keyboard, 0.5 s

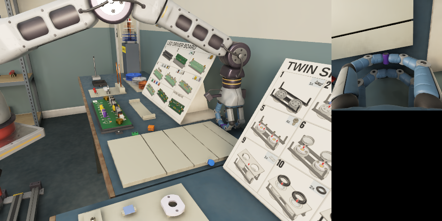R 217 336 687, 3 100 1, -24 0 97, 7, tips 19 -13 130, 18 10 130, -18 6 129, -18 -6 129. Base. Camera 339, 0 37 93, 100 0 0

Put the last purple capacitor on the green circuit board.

> a27 r29 s41 e21 x7
